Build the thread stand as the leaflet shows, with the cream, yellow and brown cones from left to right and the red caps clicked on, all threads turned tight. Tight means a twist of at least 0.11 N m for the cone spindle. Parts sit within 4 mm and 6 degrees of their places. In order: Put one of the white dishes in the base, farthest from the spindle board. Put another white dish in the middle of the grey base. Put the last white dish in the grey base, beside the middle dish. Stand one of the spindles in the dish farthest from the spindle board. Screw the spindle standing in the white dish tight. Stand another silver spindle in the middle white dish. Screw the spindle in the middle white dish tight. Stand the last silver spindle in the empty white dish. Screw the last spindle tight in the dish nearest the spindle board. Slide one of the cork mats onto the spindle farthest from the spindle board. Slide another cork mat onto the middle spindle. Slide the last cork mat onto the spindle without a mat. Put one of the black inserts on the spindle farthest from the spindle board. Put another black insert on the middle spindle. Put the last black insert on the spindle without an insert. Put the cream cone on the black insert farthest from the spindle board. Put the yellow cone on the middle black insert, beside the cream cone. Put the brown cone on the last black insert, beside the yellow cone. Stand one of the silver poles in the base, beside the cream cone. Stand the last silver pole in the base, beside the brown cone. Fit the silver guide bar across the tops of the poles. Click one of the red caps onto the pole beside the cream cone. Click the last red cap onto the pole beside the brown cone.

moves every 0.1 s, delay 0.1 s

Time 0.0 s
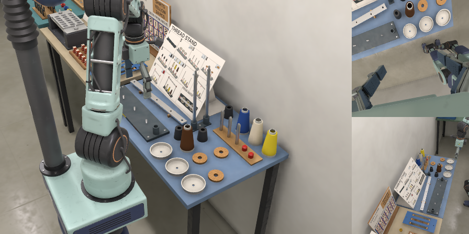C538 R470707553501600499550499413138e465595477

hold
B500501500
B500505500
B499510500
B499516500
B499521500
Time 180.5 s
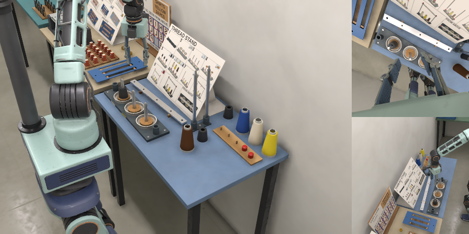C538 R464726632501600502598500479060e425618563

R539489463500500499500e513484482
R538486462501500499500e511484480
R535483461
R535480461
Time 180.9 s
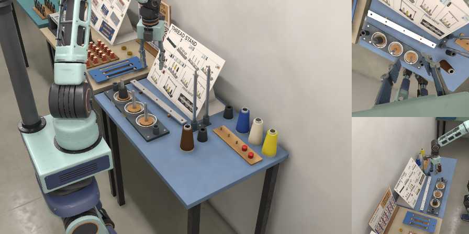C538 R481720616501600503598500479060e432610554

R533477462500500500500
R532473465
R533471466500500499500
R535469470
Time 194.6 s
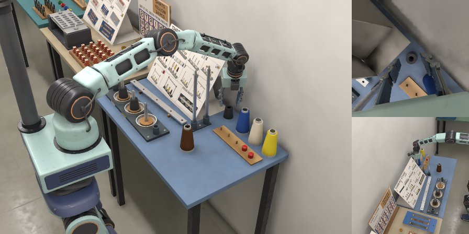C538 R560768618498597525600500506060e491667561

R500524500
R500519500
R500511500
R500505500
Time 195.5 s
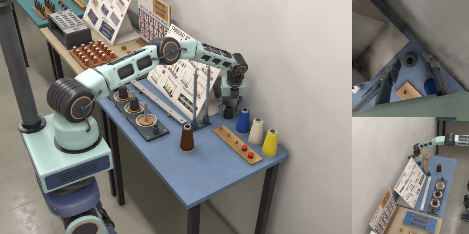C538 R560779618498597525600500506060e492674560

hold
hold
hold
hold
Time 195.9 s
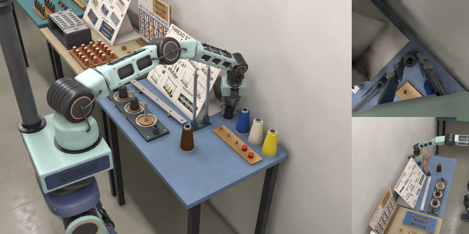C538 R560778618498597525600500506036e492674560

R500500500500500500493
R500500500500500500504
hold
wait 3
R499493499
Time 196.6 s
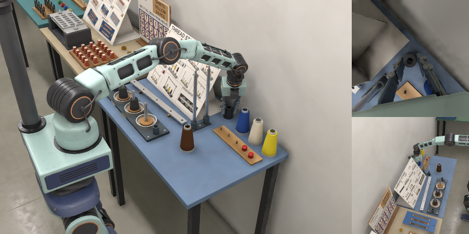C538 R560778618498597525600500506036e492674560

R498486496
R493479486e490467503
R487477475
R482476465
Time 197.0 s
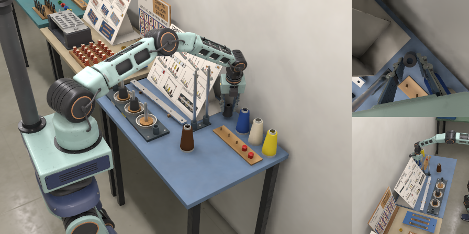C538 R558772613499597525600500506036e490667561

R476479459
R472482457
R470484460
R467484463
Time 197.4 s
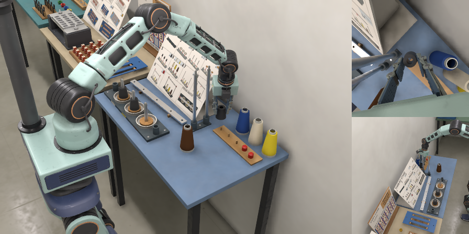C538 R548763596499597526600499506036e485643556

R463485467e480463487
R457486476
R452487487
R451488500
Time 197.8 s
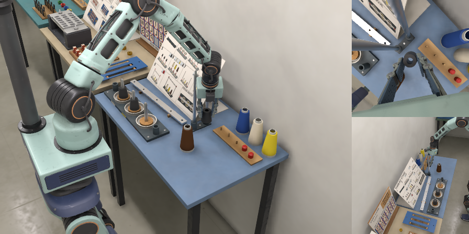C538 R530757584499597526600500506036e476626549

R451489509
R451489515
R451489519e466483503
R452488520
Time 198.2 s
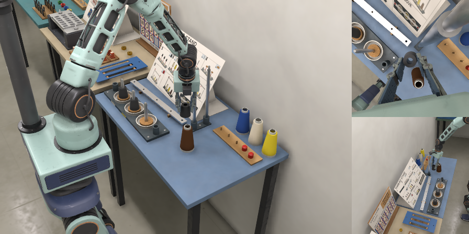C538 R509752587499597525600500506036e464615547

R453488521
R453488520500500500500
R453489520
R453491518
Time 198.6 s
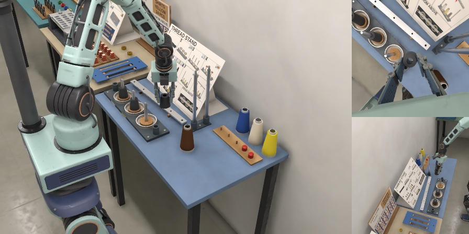C538 R488746596499597525600499506036e449609547

R457494514
R467498508
R480501503
R491502501
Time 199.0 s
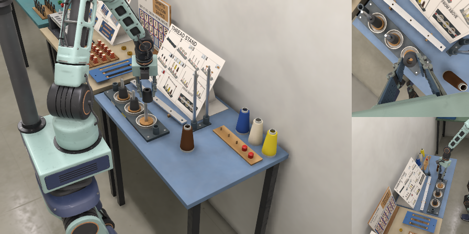C538 R473744601500597525600499506036e439605546

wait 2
R500500500
hold
R500504501
R499510501e503505507
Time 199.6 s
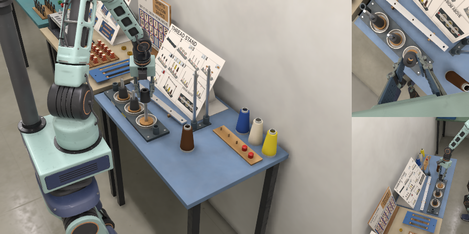C538 R471745601499597525600500506036e438605546

R500519501e510509512
R500527500e518513514
R501535500e528518516
R500540500e536522514
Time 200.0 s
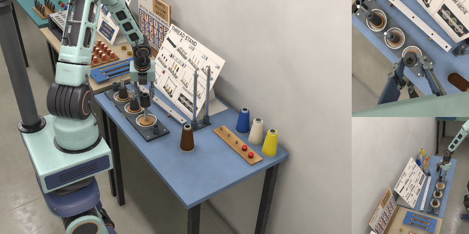C538 R470751601499597525600500506036e442609551

R500537500e540523509
R500530500e539521504
R500522500e532517500
R500514500500500501518e523512498
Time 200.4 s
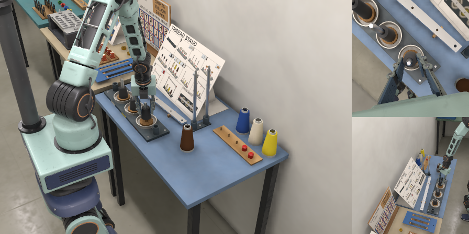C538 R470768601499597525600500506036e458619555

Re512505498
R500501500
hold
hold
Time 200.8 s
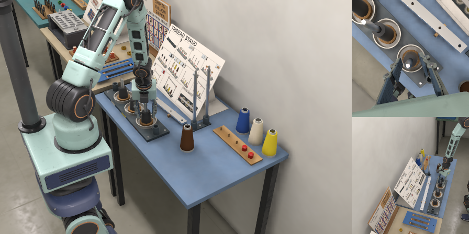C538 R470772601498597525600500506055e465622555

hold
R500491500e482492502
R501480498500500500510e467483502
R503470491e462476494
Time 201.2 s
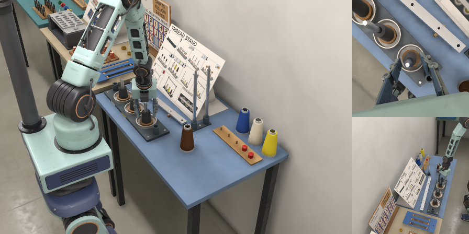C538 R471769601498597525600500506054e462620555

R508465481499501500500e467474485
R517467470498502500500e478475478
R524474463498502500500e490480477
R532482462497502500500e500487481
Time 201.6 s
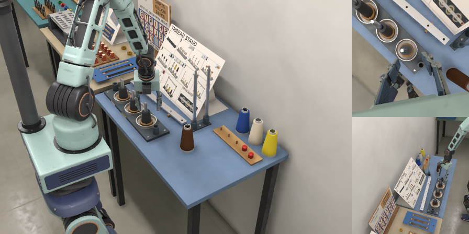C538 R476755592499597524600500504064e449610549

R539487465497502500500e507494487
R546493472497502500500
R551497480497502500500
R553500488497502500500
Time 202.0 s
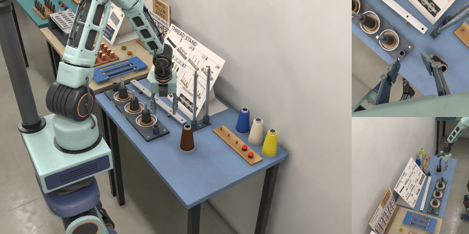C538 R493750578499598521600501501064e452606542

R555501493497503500500
R555501497497503499500
R555502499497503499500e520523517
R555502502497503499500
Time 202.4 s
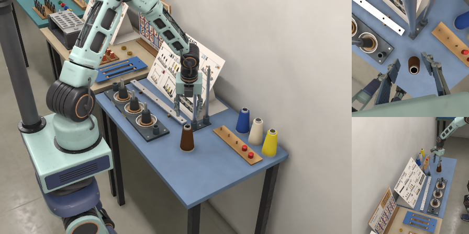C538 R517750576499599517600501497064e462613547

R554503504497502500500
R555502504498502499500
R555502503498503499500
R554501502e527533506
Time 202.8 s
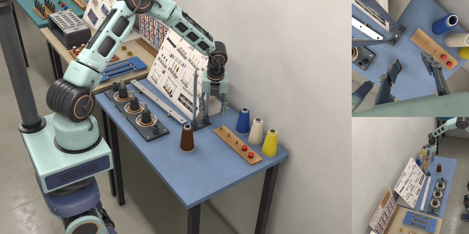C538 R541751577500599512600501494064e472626553

R555501502499502499500e529535503
R555499501498502499500
R555498499498502499500
R553498498
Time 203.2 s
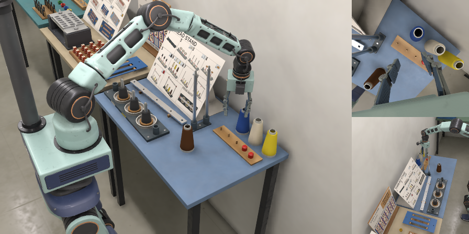C538 R565751578500600508600501490064e486641554

R549498496500501499500
R536498496
R523499497
R511499500
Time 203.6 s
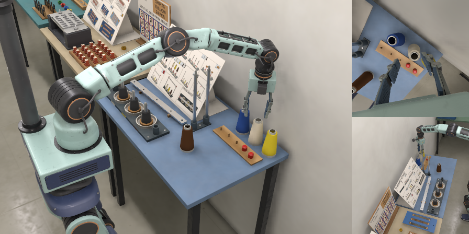C538 R581750576500600507599501489064e500659547

hold
R501499501500501499500
hold
hold
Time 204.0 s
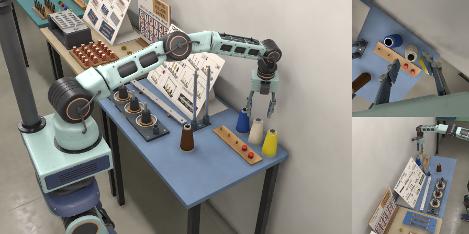C538 R584750576501600507599500488064e502662546

R501507500
R501515499
R500523499
R500526500
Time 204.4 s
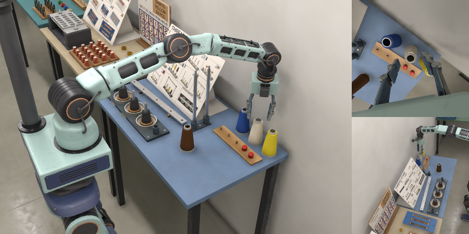C538 R585754576501600507599500488064e502664546

R500526500
R501522500
R500515500
R500509500
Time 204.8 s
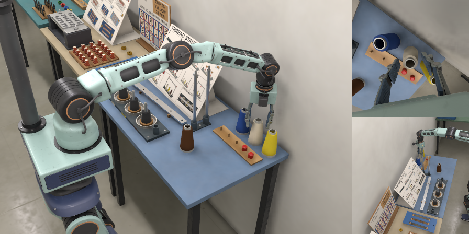C538 R584764576501600507599500488064e503670545

R500504500
hold
hold
R500499500500500500472
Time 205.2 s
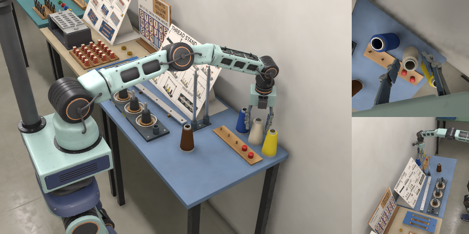C538 R584766576501600507599500488064e504672545

hold
hold
hold
hold
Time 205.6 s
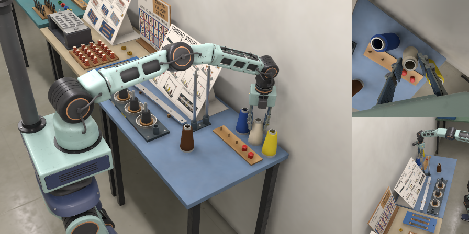C538 R584766576501600507599500488043e503671545

hold
hold
R500500501500500500490
hold
R500500500
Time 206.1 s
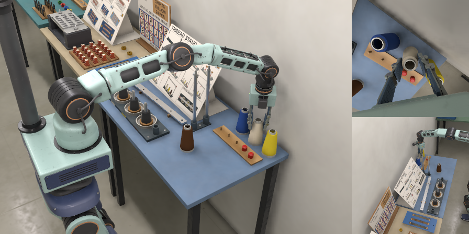C538 R584766576501600507599500488043e504672545

hold
hold
hold
R500493500
R497486500
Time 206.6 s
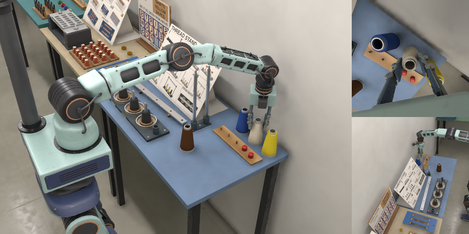C538 R584766576501600507599500488043e504672545

R487480500e486471513
R473478500
R461478501
R453480501
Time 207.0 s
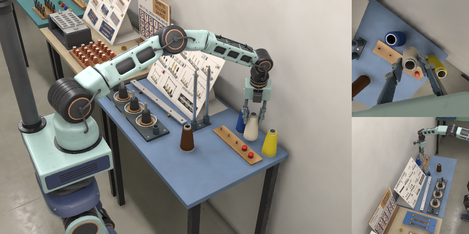C538 R577758576501600508599500488043e498659550

R450483501
R449485502
R449486503
R449487505e464468506
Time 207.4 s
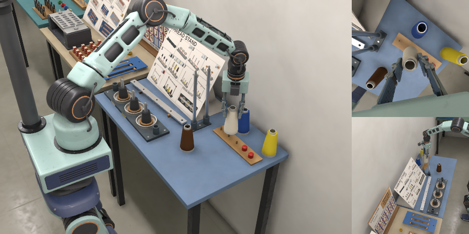C538 R555751576502600508599499488043e482637555

R449488506e463472505
R449489508
R449488511
R451488514
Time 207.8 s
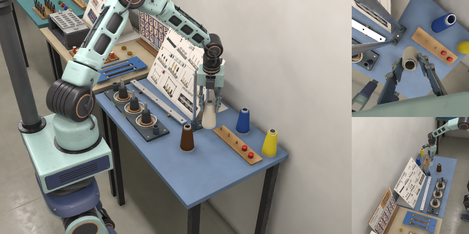C538 R532746579502600508599499488043e466624556

R453489518
R453490522
R455490526500500500500e467489503
R457491529e468493505
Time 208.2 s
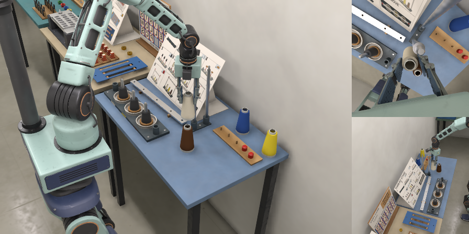C538 R512741587501600508599499488043e451615554

R459492533e471496505
R462493535e474500505
R463492537e476501506
R462493537e477503507
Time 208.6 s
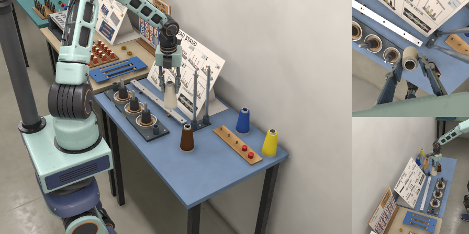C538 R496738599502600508599499488043e438613556

R463494537e478504507
R462494538e478506507
R462493537e479506507
R462493536e480507508
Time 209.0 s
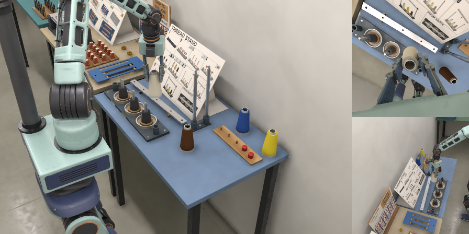C538 R478735618502600507599499488043e428615560

R462495535e480508508
R460495535e481510508
R460496533e481511508
R460497533e482512509
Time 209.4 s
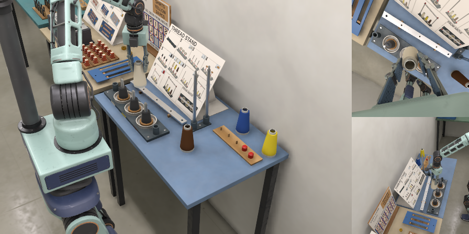C538 R463733631502600507599499488043e419619563

R461499530e484513509
R463500527e485513508
R472501519e489509506
R483502511e494505503
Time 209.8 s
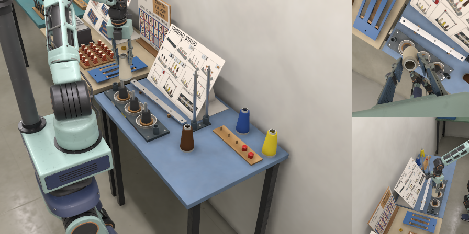C538 R446732644502600507599498488043e411625567

R493501505e498503502
hold
hold
hold
R500504500
